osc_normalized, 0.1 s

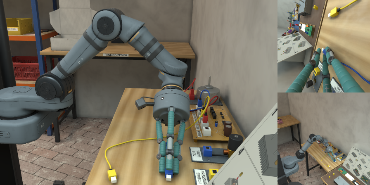R 598 -298 20, -3 -80 -59, -85 33 -40, 21. Base. Camera 567 -848 406, -7 94 -34, 100 8 1

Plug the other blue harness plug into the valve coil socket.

[0.000, 0.000, 0.056, 0.045, -0.037, -0.040, 0.81, 0.000, 0.000, 0.000]
